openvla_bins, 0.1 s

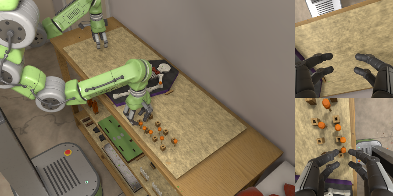R -37 81 1072, -2 69 72, -85 37 -38, 22, tips 18 -19 147, 18 19 146, -18 20 146, -18 -19 146. L -243 -277 1357, -2 69 73, -34 -69 64, 50, tips 19 33 132, 18 -33 132, -18 -33 132, -18 33 132. Base. Camera 893, 2 -69 -72

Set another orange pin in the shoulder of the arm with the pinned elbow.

128 129 129 128 128 128 26 128 130 128 128 126 128 128 126 128 128 130 128 128 128 128 128 128 128 100 128 128 128 128 128 128 128 128 128 128 128 128 128 128 128
